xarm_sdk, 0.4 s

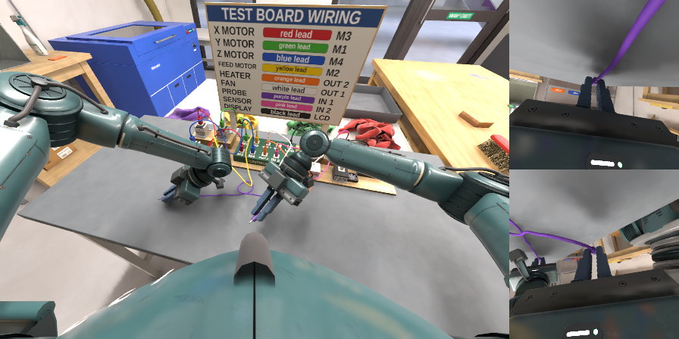R 324 -11 76, -49 60 -64, -78 -62 1, 10. L 407 258 28, -9 81 -59, -99 -11 0, 11. Base. Head 0 47. Camera 109 0 464, 68 0 -73, 0 -100 0
right.set_servo_cartesian([323.7, -11.2, 75.9, 178.8, 50.4, -52.4])
right.set_gripper_position(78)
left.set_servo_cartesian([406.8, 257.8, 28.0, 179.9, 54.1, -83.7])
left.set_gripper_position(81)
base.move(0.0, 0.0, 0.0)
head.move(-0.1, 47.0)

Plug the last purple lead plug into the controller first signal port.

right.set_servo_cartesian([333.9, -37.8, 110.1, 179.0, 33.4, -28.9])
right.set_gripper_position(0)
left.set_servo_cartesian([409.8, 231.4, 94.8, 180.3, 39.0, -86.4])
left.set_gripper_position(0)
base.move(0.0, 0.1, 0.0)
head.move(0.1, 47.0)
